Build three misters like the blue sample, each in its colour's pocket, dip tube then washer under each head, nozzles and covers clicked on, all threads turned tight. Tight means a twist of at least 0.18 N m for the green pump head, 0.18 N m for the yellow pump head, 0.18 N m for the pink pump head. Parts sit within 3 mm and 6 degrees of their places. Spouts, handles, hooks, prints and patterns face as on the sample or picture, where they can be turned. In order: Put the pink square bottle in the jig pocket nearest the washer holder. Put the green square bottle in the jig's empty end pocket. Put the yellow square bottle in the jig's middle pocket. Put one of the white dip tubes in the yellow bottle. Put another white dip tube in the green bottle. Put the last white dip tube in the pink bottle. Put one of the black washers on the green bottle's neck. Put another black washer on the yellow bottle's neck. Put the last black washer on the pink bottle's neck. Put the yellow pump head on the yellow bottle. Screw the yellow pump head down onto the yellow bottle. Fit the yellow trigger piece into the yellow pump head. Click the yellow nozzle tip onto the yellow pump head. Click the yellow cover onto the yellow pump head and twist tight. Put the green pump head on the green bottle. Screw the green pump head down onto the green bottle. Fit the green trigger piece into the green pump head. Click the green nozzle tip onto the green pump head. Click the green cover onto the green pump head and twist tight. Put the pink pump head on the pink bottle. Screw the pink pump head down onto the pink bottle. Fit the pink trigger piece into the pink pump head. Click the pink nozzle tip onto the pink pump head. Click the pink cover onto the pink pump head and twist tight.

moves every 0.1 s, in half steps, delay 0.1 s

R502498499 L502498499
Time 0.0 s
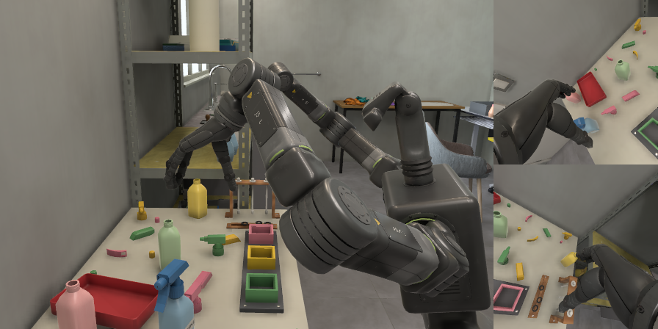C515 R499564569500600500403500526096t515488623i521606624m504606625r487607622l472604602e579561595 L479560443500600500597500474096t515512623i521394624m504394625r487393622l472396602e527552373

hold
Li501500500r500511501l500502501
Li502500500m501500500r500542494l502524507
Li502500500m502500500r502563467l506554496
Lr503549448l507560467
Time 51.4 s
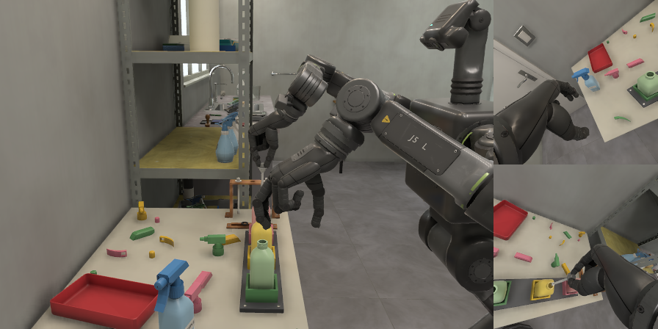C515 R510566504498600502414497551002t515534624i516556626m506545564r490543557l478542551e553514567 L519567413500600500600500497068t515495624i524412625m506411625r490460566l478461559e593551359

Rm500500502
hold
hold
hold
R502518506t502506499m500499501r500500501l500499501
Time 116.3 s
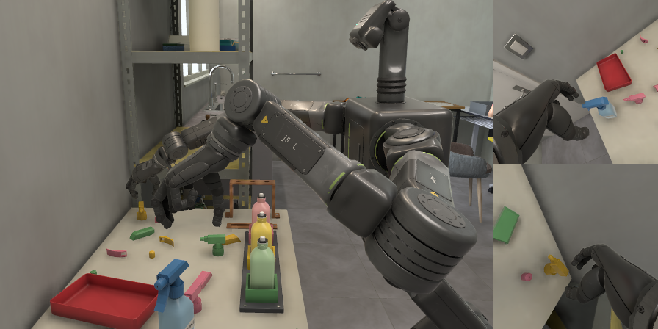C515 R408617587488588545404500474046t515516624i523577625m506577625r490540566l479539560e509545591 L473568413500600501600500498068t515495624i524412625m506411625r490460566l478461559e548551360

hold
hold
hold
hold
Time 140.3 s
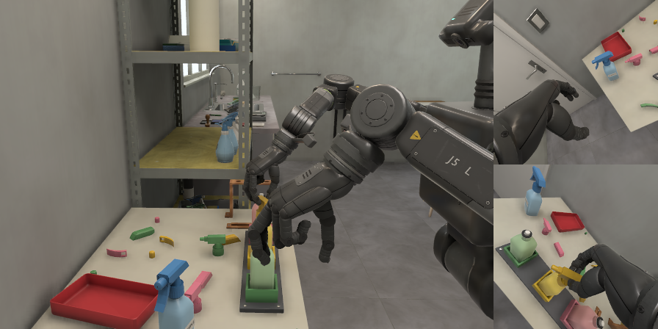C515 R511591504500600501401500485013t515531624i524559625m507560625r490542557l478541551e569526576 L517567383500600500600500498068t515495624i524412625m506411625r490460566l478461559e592550329

R502500502500622500500e427474408
R502500500502612500500
R502500502502592500500
R504500500500558498500
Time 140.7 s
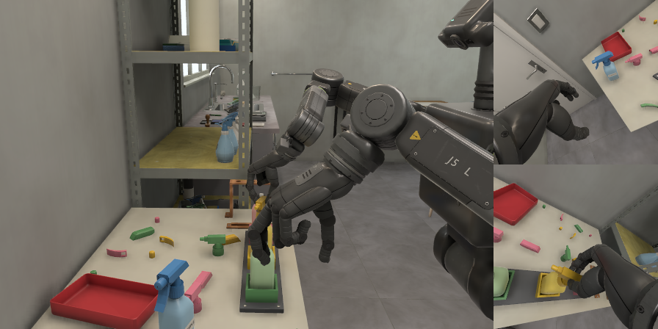C515 R510591504499600501418499558013t515531624i524559625m507560625r490542556l478542551e557523560 L517567382500600500600500498068t515495624i524412625m506411625r490460566l478461559e591550329

R504498502500526498500
hold
hold
R502500500500500500500
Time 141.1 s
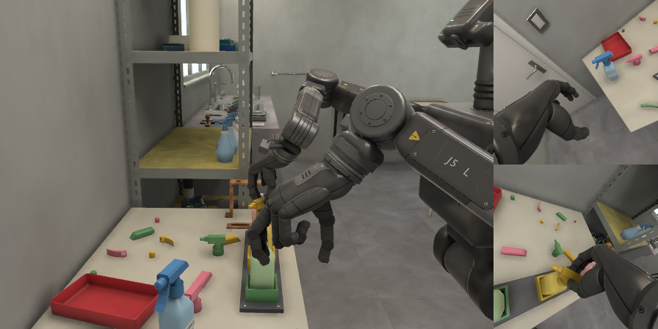C515 R511591505500600501430499572013t516531624i524559625m507560625r490542556l478542551e555524558 L517567383500600500600500498068t515495624i524412625m506411625r490460566l478461559e591550329

hold
hold
R502496502t501510498i499496499m499494498
R502494502t500502500i500499500m500499500
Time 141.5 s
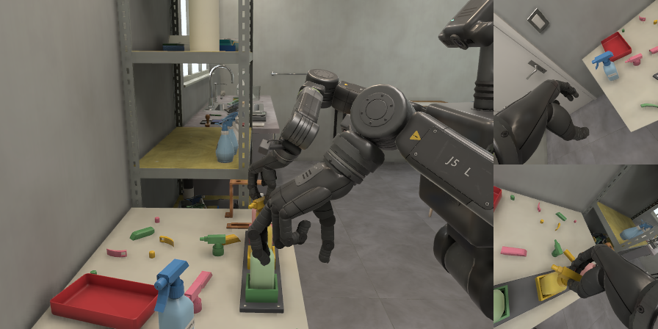C515 R511591504500600501430499572014t515531624i524559625m507560626r490542556l478542551e555524558 L517567382500600500600500498068t515495624i524412625m506411625r490460566l478461559e591550329

R502486502t500499500i500501500m500501500
R502478502500498500500t500499500i500501500m500501500
R502470502500482500500t500499499i500502499m500502499
R502470502500458500500t500498500i500503500m500503500e527484533
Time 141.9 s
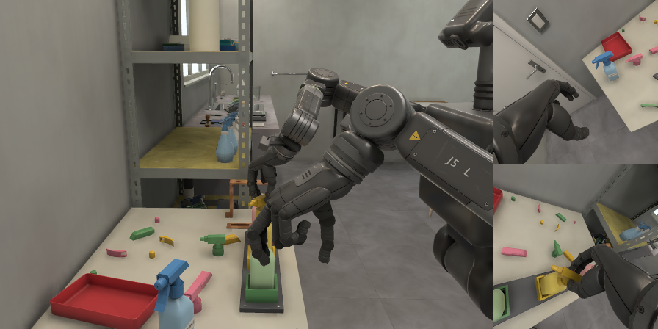C515 R511588504501600501427499569018t515529624i524561625m507562626r490542556l478542551e556522559 L517567382500600500600500498068t515495624i524412625m506411625r490460566l478461559e591550329

R502478504498422500500t500493500i500509500m500508500r500499502l500499502e548494565
R502488504498392500500t500489500i500512500m500512500r500499504l500499503e564508584
R502496504500380500500t500493500i500510500m500509500r500497505l501498506
R502498502500384502500r500499506l500500504e566522574
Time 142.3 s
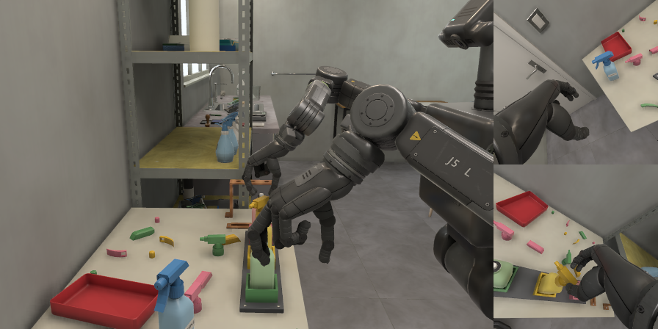C515 R511585504500600501401500512038t515520624i524573625m507574626r490541560l478540554e567523573 L517567383500600500600500498068t515495624i524412625m506411625r490460566l478461559e591550329

R500498500498394502500l500500502
R500496500498406502500r500501503l500500502
R500498500498414500500r500500502
R500500500498418500500r500500502
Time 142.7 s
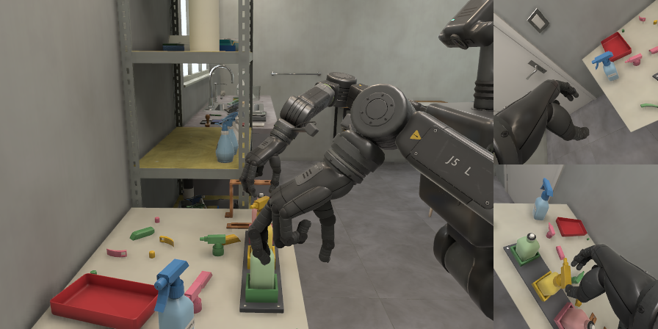C515 R511585504499600501415500447040t515519624i524574625m507574626r490540565l478540558e575527582 L517567383500600500600500498068t515495624i524412625m506411625r490460566l478461559e592550329

R500500502500418500500l501500501
R500498500500416502500e486552502
R500498500500410502500l501500501e470574489
R502500502500398500500
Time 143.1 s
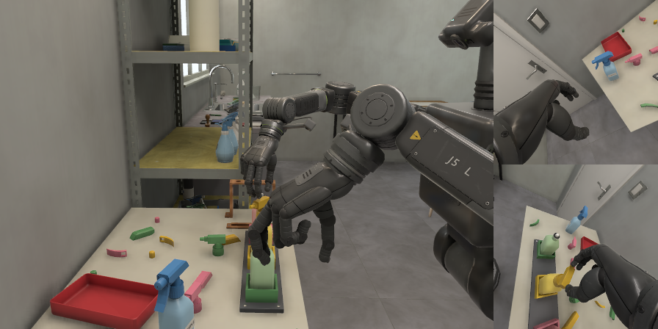C515 R510585504499600500451500413040t515519624i524574625m507574626r490540566l479540559e574533583 L517567383500600500600500498068t515495624i524412625m506411625r490460566l478461559e592550329

R502500502500388500500l500499501
R502500500500380500500
R504500498500380500500
R504500498500388500500
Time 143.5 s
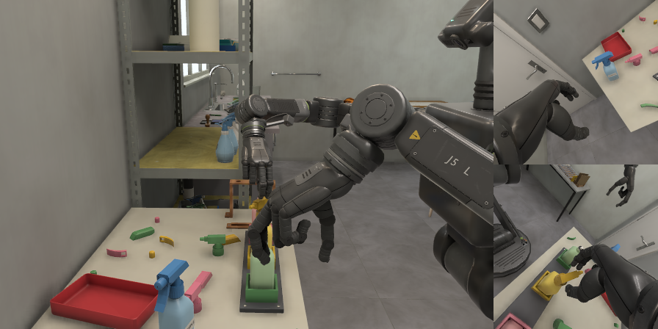C515 R511585504499600499535499406040t515519624i524574625m507574626r490540566l479539560e560544571 L517567383500600500600500498068t515495624i524412625m506411625r490460566l478461559e591550329

R502502500500412500500e450498431
R502500500500450500500
R502498502502482502500
hold
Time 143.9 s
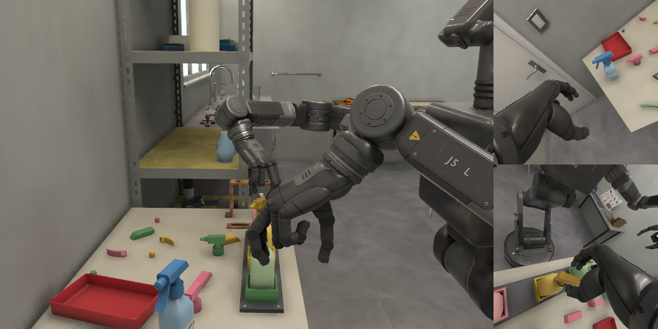C515 R511585503500600498569499428040t515519624i524574625m507574626r490540566l479539560e554544562 L517567382500600500600500498068t515495624i524412625m506411625r490460566l478461559e592550329

hold
R502512504t500501500i500498500m500498500
R502526502t500507500i500493500m500492500
R502530502t500512500i500488500m500487500
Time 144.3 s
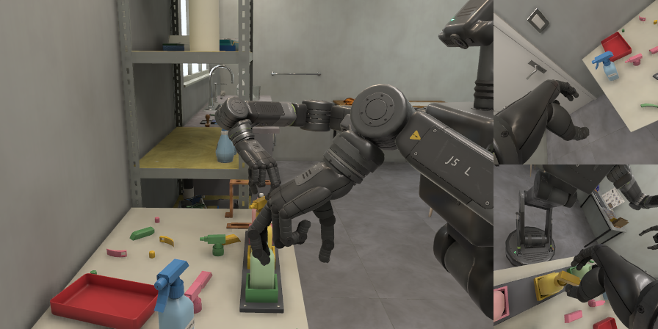C515 R511587504499600499569500428038t515520624i524573625m507573626r490540566l479539560e554544562 L517567382500600500600500498068t515495624i524412625m506411625r490460566l478461559e592550329

R502524502t500511500i500487500m500487500
R502512502t500510500i500494500m500494499
R502504502500504500500t500499500i500497500
R502500502500528500500t501504498i499498499m499496498r500500499l500500499
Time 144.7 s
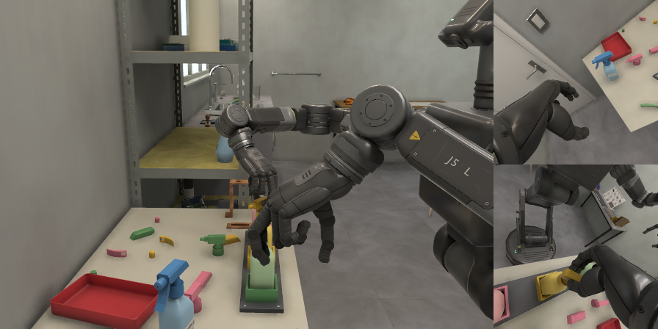C515 R511591504499600499569500428016t515531625i524561626m507562626r490540566l479539560e554547562 L517567383500600500600500498068t515495624i524412625m506411625r490460566l478461559e592550329

R502500502500558500500t501511496i499494498m499493497r500500497l501500497e533498547
R502500504500592500500t502516495i498493497m499491497
R502498504500614500500r500500497l501501497
R502498504498618500500i499493498m500491497r500500497e568484572
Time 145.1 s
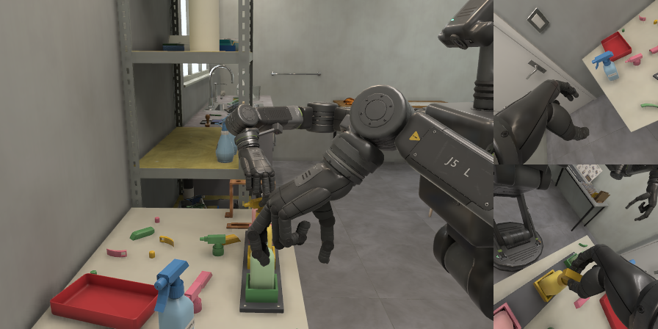C515 R511591504499600500521501402013t515532624i523559625m506561625r490540563l479539556e563546574 L517567382500600500600500498068t515495624i524412625m506411625r490460566l478461559e592550329

R500498502498612502500r500500497l500500498e566464560
R500498502498602502500r500500497l500500498
R502498502498592502500l500500498
R502498502498586500500t501515495r500501497l500501498
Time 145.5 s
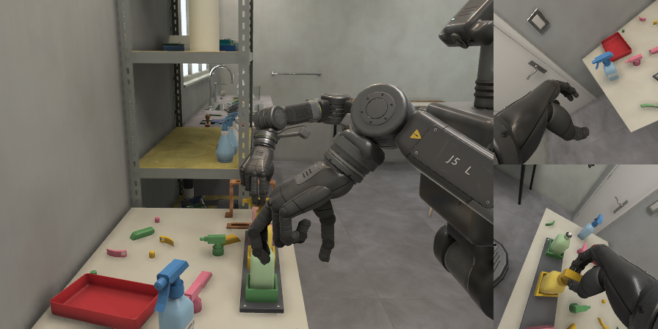C515 R510591504499600500452500412013t515531624i524559625m507561625r490540560l479540554e573540583 L517567383500600500600500498068t515495624i524412625m506411625r490460566l478461559e592550329

R502498502500584500500e510468506
R502498502500584500500
R502498502500584500500r500501498l500501499
R502498502500588500500e471478473
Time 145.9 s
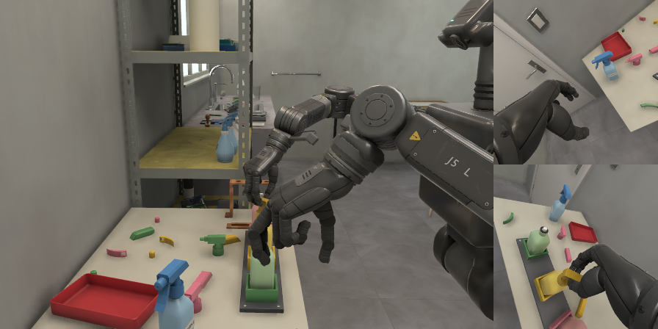C515 R510591504499600501412499453013t515532624i524559625m507561626r490541557l478541552e574536583 L517567382500600500600500498068t515495624i524412625m506411625r490460566l478461559e591551329

R502498502500598498500
R502498500500610498500r499502499l500501499
R502500500500620500500
R502500500502624500500e421484404
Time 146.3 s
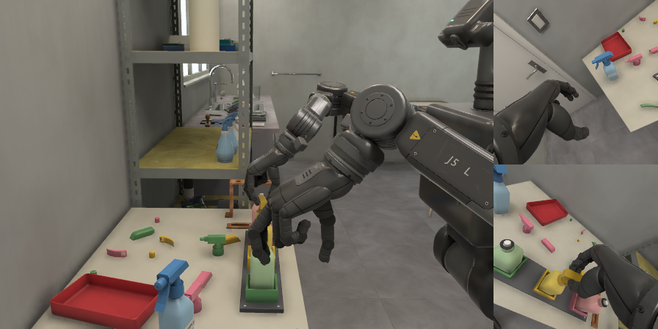C515 R511592505500600500403500522013t515531624i524559625m507561626r490543556l478542551e563532573 L517567383500600500600500498068t515495624i524412625m506411625r490460566l478461559e591551329

R502498500502628500500
R504500500502628498500e439464392
R506500500500628498500e457430385
R506498500500622498500e475412387
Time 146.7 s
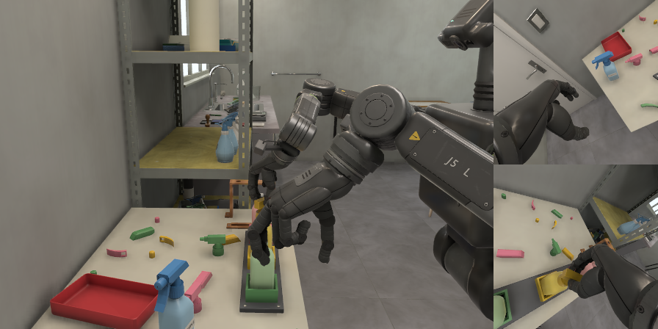C515 R511592504500600501454500589013t514532624i524559625m507561625r490543556l478542551e551525552 L517567383500600500600500498068t515495624i524412625m506411625r490460566l478461559e591551329

R504498500500606498500e483440406
R504498500500580498500e490466434
R502498502500544500500
R502498502
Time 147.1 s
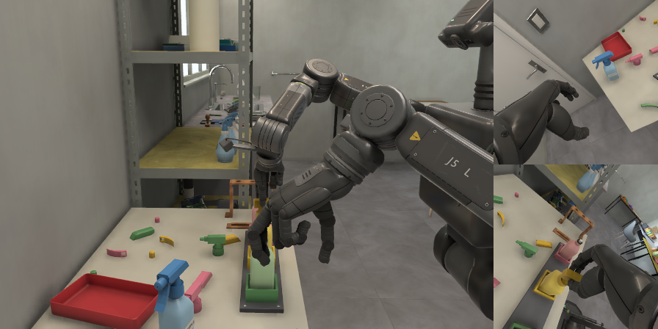C515 R511592504501600501509499600013t514531624i524559625m507561626r490543556l478542551e549516539 L517567382500600500600500498068t515495624i524412625m506411625r490460566l478461559e591550329

hold
hold
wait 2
Rt503515495
R504498500
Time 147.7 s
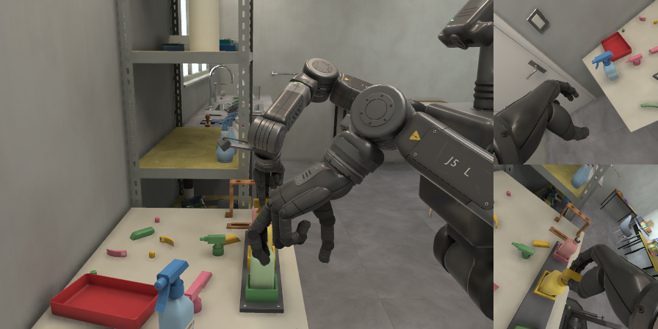C515 R511592504501600501510499599013t515532624i524559625m507561626r490543556l478542551e549516538 L517567382500600500600500498068t515495624i524412625m506411625r490460566l478461559e591550329

hold
hold
R502496500t501513496
Rt500506499i499497499m499496499
R502494500t500499500i500501500m500501500
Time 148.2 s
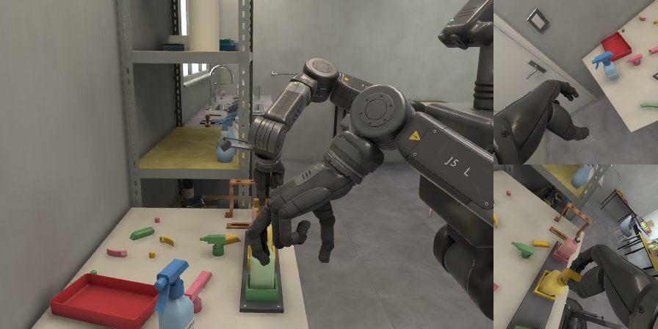C515 R511592504501600501510499600013t515531624i524559625m507561626r490543556l478542551e549516538 L517567382500600500600500498068t515495624i524412625m506411625r490460566l478461559e591550329

R502492500
R502486502t500499500i500501500m500501500
R502480502t500498500i500502500m500502500
R502474504t500496500i500504500m500504500
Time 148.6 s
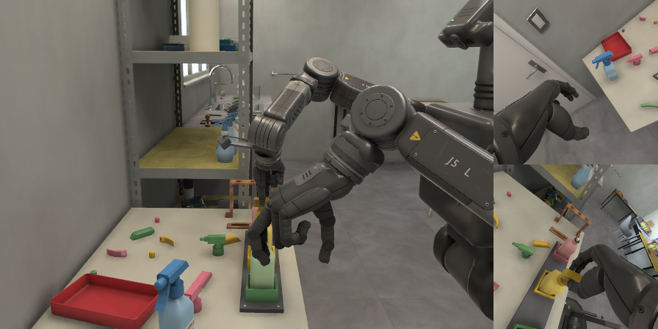C515 R511590504501600501510499600018t515529624i524561625m507563626r490543556l478542551e550515538 L517567382500600500600500498068t515495624i524412625m506411625r490460566l478461559e592550329

R502474504t500494500i500508500m500507499r500498504l500498503
R502482504t500496500i500507500l501497505
R502492502r500498507l500499503
Rr500500504l501499505
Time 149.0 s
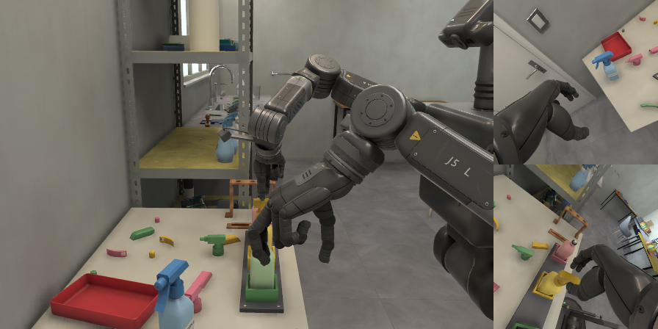C515 R511586504501600501510499600030t515524624i524569625m507569625r490541559l478540554e550514539 L517567382500600500600500498068t515495624i524412625m506411625r490460566l478461559e591550329

Rr500500504
Rl501499504
Rt500499501i500502501m500499500
Rt500492502i499511502m499492496
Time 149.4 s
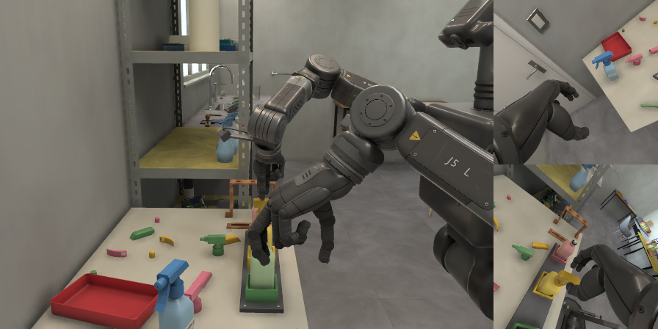C515 R511586504501600501510499600032t515523624i524570626m507570625r490541564l479539559e550514539 L517567382500600500600500498068t515495624i524412625m506411625r490460566l478461559e591550329

Rt500479502i496523502m498481479
Rt500471499i494529498m499476461r500499501
Rt500474497i494523496m501485460
Ri495511496m501496477
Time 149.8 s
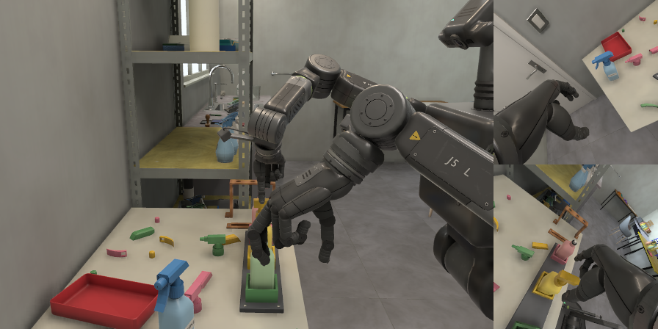C515 R511586504501600501510499600058t515499626i519597627m505546593r490540565l479539560e550514539 L517567382500600500600500498068t515495624i524412625m506411625r490460566l478461559e591550329

Rm501498492r500500501
Rm500499495
hold
hold
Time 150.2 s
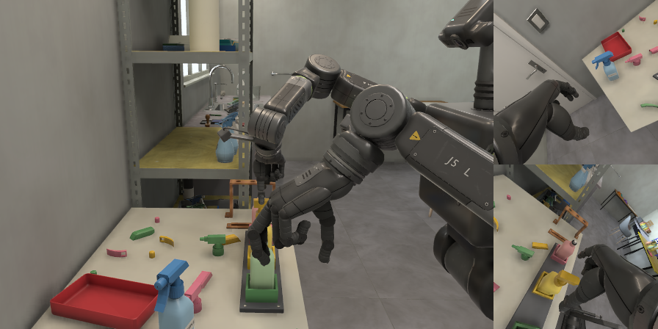C515 R511586504501600501510499600071t515488623i515605624m506543575r490540566l479539560e550514539 L517567382500600500600500498068t515495624i524412625m506411625r490460566l478461559e591550329

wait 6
R500496502500502500500t500503501i500498501e502494496
R486488506498514498500t500510501i500487502e502486482
R472478509498526498500t500515501i500482502e499484468
R462470509498534498500t500512500e495494468
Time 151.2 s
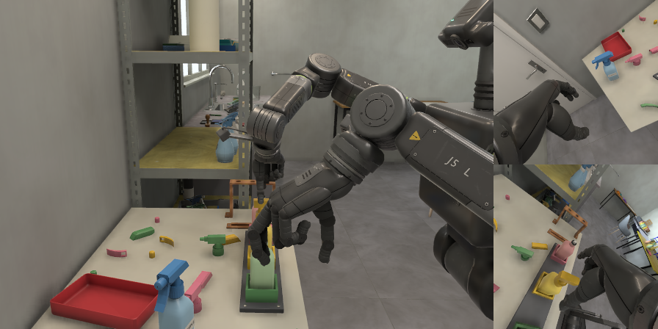C515 R509585505502600500516500599059t515496625i515596626m506543574r490540566l479539560e550512536 L517567382500600500600500498068t515495624i524412625m506411625r490460566l478461559e591551329

R464470509500534498500t500510500i500489500e491506470
R476480509500522498500t500512500i500490500e494508482
Rt500513500i500489500e496506492
Rt500511500i500490500
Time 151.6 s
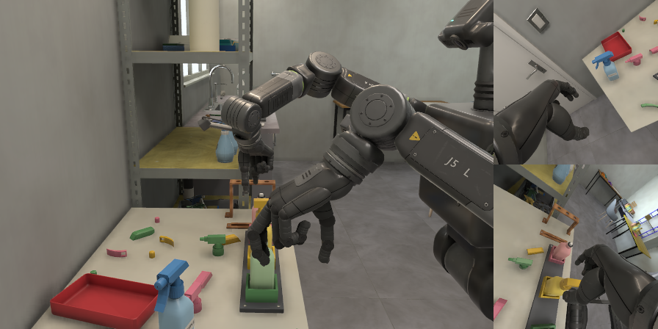C515 R503581506503600499534499594036t515511625i515580626m506543574r490540566l479539560e549513532 L517567382500600500600500498068t515495624i524412625m506411625r490460566l478461559e591551329

Rt500508500i500494500
Rt500500499i500496499
Rt501506499i501490498m500500498r500500498l500501498
Rt500502500i499499500m500501500r501500500l500501500 B503499500
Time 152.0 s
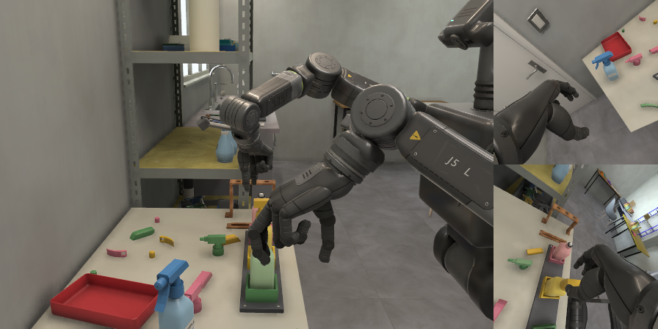C515 R503580506503600499534500594023t515519624i515572625m506543574r490540566l479539560e549513532 L517567382500600500600500498068t515495624i524412625m506411625r490460566l478461559e591551329

Rt500505500i500496500r500500499l501500500 B511495500
Rt500500501i499504501m500500501r500500501l500500501 B522489500
Rt500499500m500500501 B534482500
B544477500
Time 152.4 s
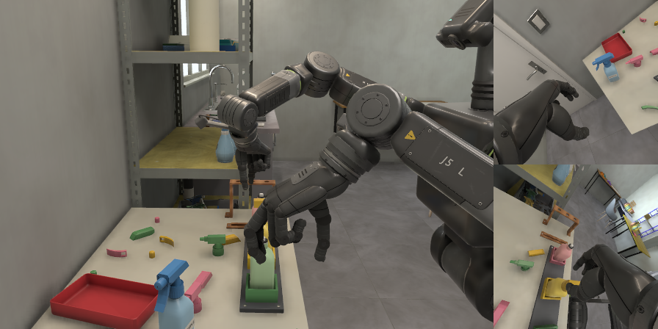C515 R499580508502600500534499594019t515523624i515570626m506544574r490540566l479539559e541513536 L513567385499600501600501498068t515495624i524412625m506411625r490460566l478461559e583551334

B553473500
B557471500
B559470500
B558471500
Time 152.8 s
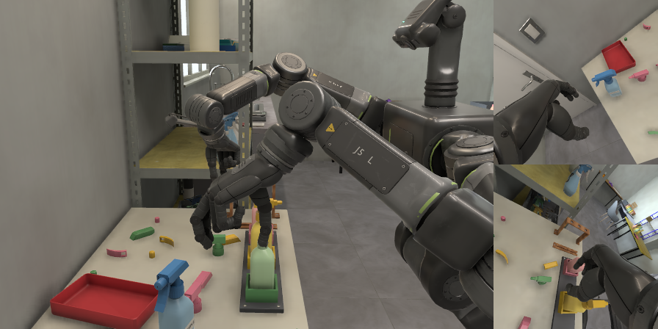C515 R475581521503600499534500594021t515522624i515572626m506544574r490540566l478539560e519513549 L489567398500600500600500498068t515495624i524412625m506411625r490460566l478461559e561551346

B554473500
B548476500
B541480500
B530485500
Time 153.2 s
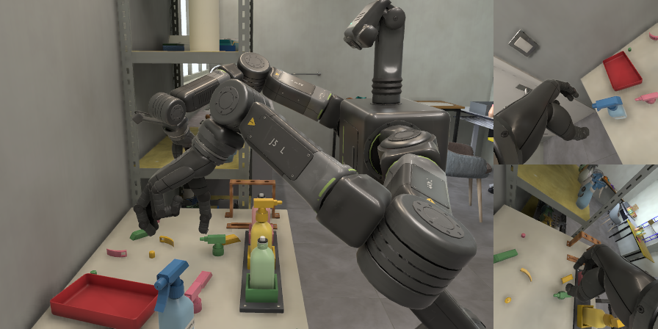C515 R456581531503600499534500594021t515522624i515572626m506544574r490540566l478539560e502513557 L470567408500600500600500498068t515495624i524412625m506411625r490460566l478461559e545550355

B519490500
hold
hold
hold
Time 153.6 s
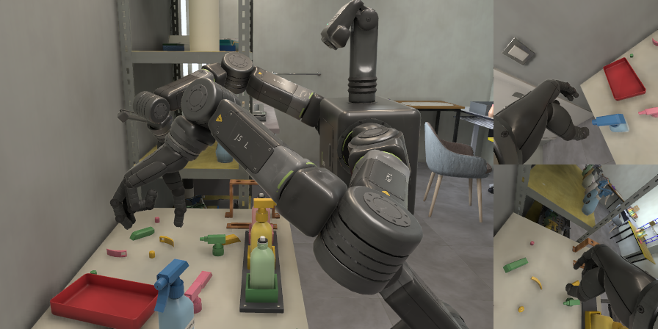C515 R447581536503600499534500594021t515522624i515572626m506544574r490540566l478539560e494512563 L461567413500600500600500498068t515495624i524412625m506411625r490460566l478461559e536550359

hold
hold
hold
hold
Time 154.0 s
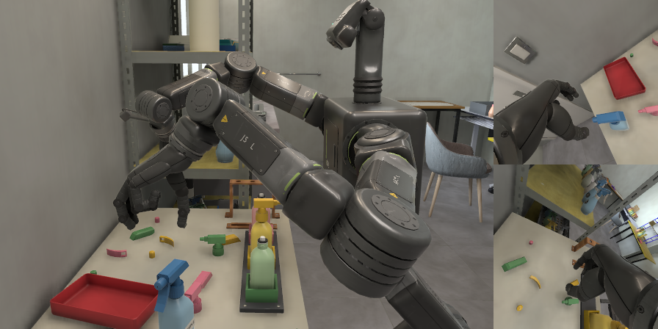C515 R448580536503600500534499594021t515522624i515572626m506544574r490540566l478539560e493513562 L462567412500600500600500498068t515495624i524412625m506411625r490460566l478461559e536551360

hold
hold
R500518502500502500500
R494542506500506500500
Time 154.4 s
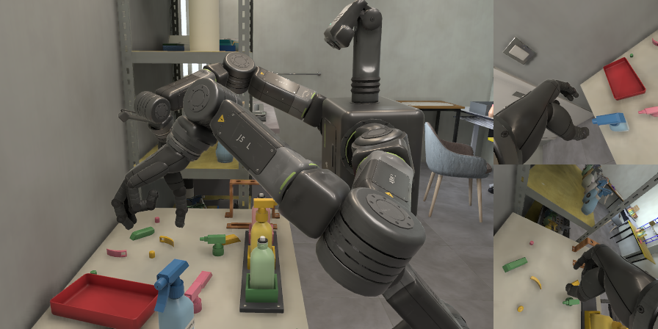C515 R447580536503600499534500594021t515522624i515572626m506544574r490540566l478539560e493513562 L461567412500600500600500498068t515495624i524412625m506411625r490460566l478461559e536550359

R488574508500510500500
R486592508498514500500
R486610508498520498500
R484614510498522498500e477578477
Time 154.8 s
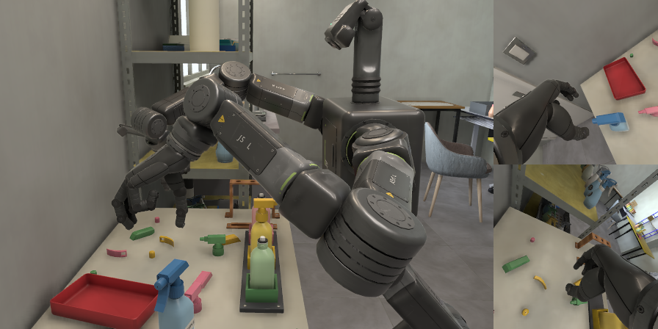C515 R445596537503600499541500591021t515522624i515572626m506544574r490540566l478539560e489525560 L461567412500600500600500498068t515495624i524412625m506411625r490460566l478461559e536551360

R486614510498522500500e479580475
R488606508498518500500e485576474 L502498502
R494584506500514500500
R496562504500508500500
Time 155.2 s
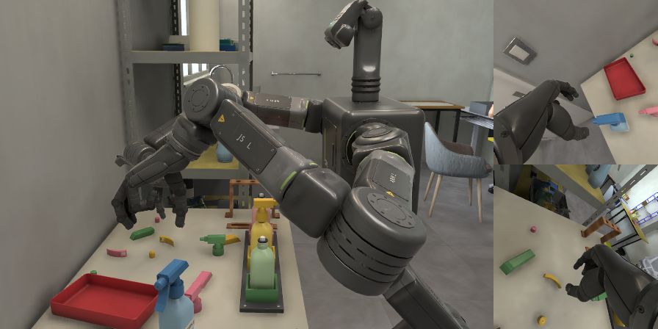C515 R442618538504600497553500585021t515522624i515572626m506544574r490540566l478539560e486540555 L461567412500600500600500498068t515495624i524412625m506411625r490460566l478461559e536551359

R498528502
hold
R502498502
hold
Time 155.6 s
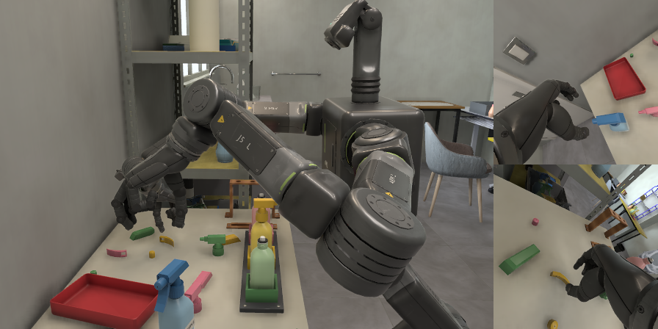C515 R441624538504600497556500583021t515522624i515572626m506544574r490540566l478539560e485544554 L461567412500600500600500498068t515495624i524412625m506411625r490460566l478461559e536550359

hold
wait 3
R502498504
hold
hold
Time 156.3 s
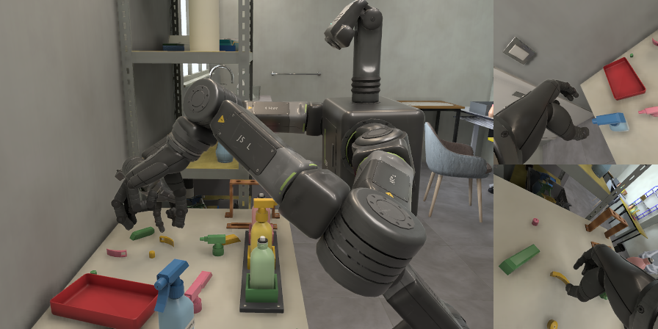C515 R441624539504600497555500583021t515522624i515572626m506544574r490540566l478539560e485543555 L461567412500600500600500498068t515495624i524412625m506411625r490460566l478461559e536550359

hold
R500512502t500505500i500493499
R500528502e500532498
R502542502i500494500e500542496
R502542502t500504500i500496500
